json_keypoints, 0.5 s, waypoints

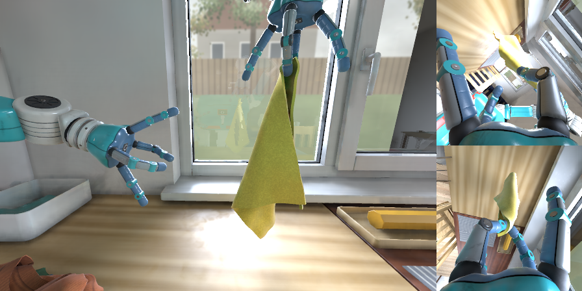R 462 -122 373, -2 3 -100, 85 -53 -3, 0, tips 0 -8 121, 78 0 121, 0 5 119, -75 0 122. L 458 104 212, 3 -93 -37, 100 3 -1, 38, tips 0 26 123, 96 0 108, 0 -26 123, -96 0 108. Base. Head 0 12. Camera 171 0 304, 98 0 -21, 0 -100 0
{"right": {"points": [464.7, -125.6, 493.1, 453.7, -116.6, 373.5, 470.6, -127.3, 372.8], "thumb": [0.0, -8.0, 120.5], "index": [78.0, 0.0, 121.2], "middle": [0.0, 4.5, 119.2], "ring": [-75.0, 0.0, 121.9]}, "left": {"points": [454.3, 215.4, 255.9, 486.7, 104.9, 211.3, 428.6, 103.0, 211.8], "thumb": [0.0, 26.0, 123.0], "index": [96.4, 0.0, 108.4], "middle": [0.0, -25.6, 122.7], "ring": [-96.2, 0.0, 108.4]}, "base": [0.0, 0.0, 0.000], "head": [0.000, 0.208]}

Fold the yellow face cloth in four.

{"right": {"points": [473.0, -135.2, 491.5, 463.8, -115.8, 373.1, 477.2, -130.5, 371.3], "thumb": [0.0, 5.1, 111.8], "index": [77.7, 0.0, 121.3], "middle": [0.0, -14.7, 104.8], "ring": [-75.1, 0.0, 121.8]}, "left": {"points": [438.0, 213.1, 250.3, 482.7, 106.2, 207.4, 425.2, 97.9, 207.7], "thumb": [0.0, 26.4, 123.1], "index": [96.5, 0.0, 108.7], "middle": [0.0, -26.1, 123.2], "ring": [-95.8, 0.0, 109.0]}, "base": [0.2, 0.0, 0.000]}
